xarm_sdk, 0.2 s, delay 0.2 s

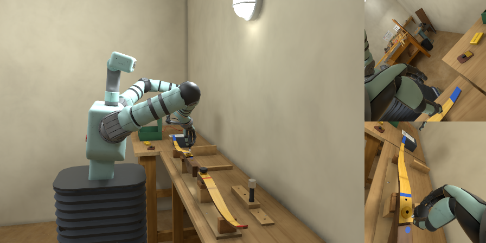R 413 53 178, 0 0 -100, 64 77 0, 26, tips 12 20 104, 18 58 105, 3 59 105. L 410 479 216, 1 0 -100, 100 -1 1, 58, tips 13 -4 105, 17 -74 105, 3 -75 106. Base. Camera 88 -1495 583, 18 97 -18, 98 -19 -1
right.set_servo_cartesian([413.1, 53.5, 177.8, -179.9, 0.0, 140.0])
right.set_gripper_position(277)
right.move_thumb(12.5, 19.7, 104.3)
right.move_index(18.2, 58.3, 105.1)
right.move_middle(3.1, 58.8, 105.2)
left.set_servo_cartesian([410.3, 479.0, 215.8, 179.5, 0.0, 89.2])
left.set_gripper_position(614)
left.move_thumb(13.0, -3.7, 104.6)
left.move_index(17.2, -74.1, 105.2)
left.move_middle(3.0, -74.9, 105.7)
base.move(0.0, 0.0, 0.0)

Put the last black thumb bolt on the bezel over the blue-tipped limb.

right.set_servo_cartesian([412.2, 48.0, 178.5, -180.1, -0.2, 140.0])
right.set_gripper_position(122)
right.move_thumb(13.8, 39.3, 98.4)
right.move_index(16.8, 46.1, 101.0)
right.move_middle(3.6, 50.3, 102.4)
left.set_servo_cartesian([409.4, 473.2, 218.9, 179.4, -0.2, 89.2])
left.set_gripper_position(616)
left.move_index(17.2, -73.8, 105.1)
left.move_middle(3.0, -75.0, 105.7)
base.move(0.1, 10.2, 0.0)
